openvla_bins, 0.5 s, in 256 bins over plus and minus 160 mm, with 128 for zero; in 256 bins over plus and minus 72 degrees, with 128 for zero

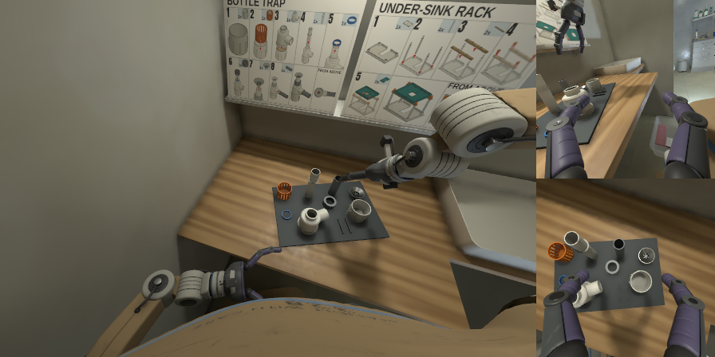R 289 4 541, 1 17 99, 100 2 -2, 108, tips 0 -62 146, 0 62 147. L 33 259 482, 99 -11 8, 13 86 -49, 108, tips 0 62 146, 0 -62 147. Base. Camera 638, 0 -63 -77

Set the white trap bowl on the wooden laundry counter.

157 176 178 125 135 137 169 128 136 128 128 119 128 76 92 164 117 108 112 173 128 122 129 128 141 128 128 128 128
